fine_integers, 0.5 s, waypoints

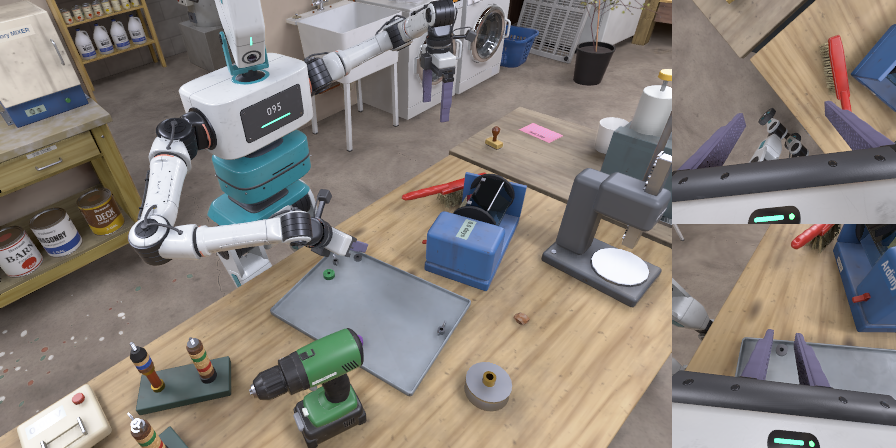R 471 -53 59, -5 70 -71, 100 7 0, 33. L 388 399 230, 0 0 -100, 83 -56 0, 128. Base. Camera 1075 -649 832, -58 51 -64, 71 70 -9
47144,-5329,5888,-16859,-18148,-6959,3336,38764,39859,22999,27718,14767,7,12800,0,0,0

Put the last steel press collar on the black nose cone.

47117,-5441,2515,-16905,-18131,-7027,3336,38724,39860,23011,27714,14767,7,12800,-14,-2,0
